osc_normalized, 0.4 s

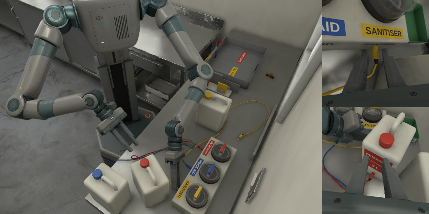R 655 -78 1032, 65 40 -65, 53 -85 1, 28. L 821 61 864, 69 -24 -69, 44 -61 66, 28. Base. Camera 1197 -150 1899, -62 23 -75, 35 94 0

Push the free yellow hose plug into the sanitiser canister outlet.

[0.000, 0.001, 0.000, 0.000, 0.000, 0.000, 0.57, -0.295, 0.147, 0.305, 0.077, 0.046, -0.129, 0.39, 0.000, 0.000, 0.000]
